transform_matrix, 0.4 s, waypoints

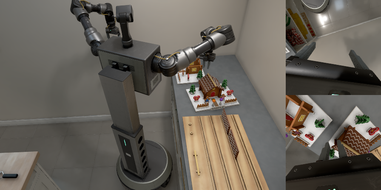R 545 -349 203, 0 0 -100, -3 -100 0, 24. L 441 455 332, 0 0 -100, 0 100 0, 110. Base. Camera -829 -709 1189, 60 44 -67, 52 -85 -10
right matrix: 1.000 -0.027 0.004 0.545 -0.027 -1.000 -0.003 -0.349 0.004 0.003 -1.000 0.203; gripper: 0.024
left matrix: -1.000 0.000 0.000 0.441 0.000 1.000 0.000 0.455 0.000 0.000 -1.000 0.332; gripper: 0.110
base: 0.000 0.000 0.000

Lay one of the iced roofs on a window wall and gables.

right matrix: 1.000 -0.028 0.004 0.544 -0.028 -1.000 -0.003 -0.349 0.004 0.003 -1.000 0.203
left matrix: -1.000 0.000 0.001 0.441 0.000 1.000 0.000 0.454 -0.001 0.000 -1.000 0.333
base: 0.000 0.000 -0.061
